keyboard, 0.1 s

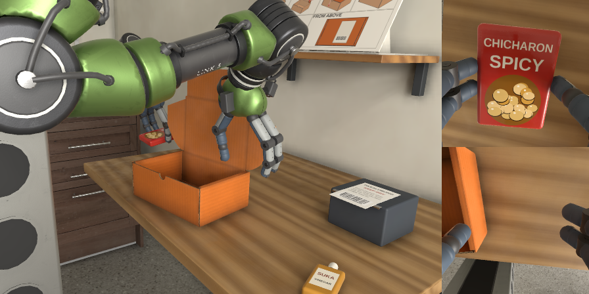R 51 194 637, 12 99 12, 73 0 -68, 86, tips 0 -52 146, 12 51 147, -12 51 147. L -165 238 1017, 16 95 26, 63 11 -77, 65, tips 0 41 145, 12 -42 147, -12 -42 147. Base. Camera 1135, 1 26 97, 100 -3 0

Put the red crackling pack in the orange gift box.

L> a12 r5 s19 i1 q1 j4 x15
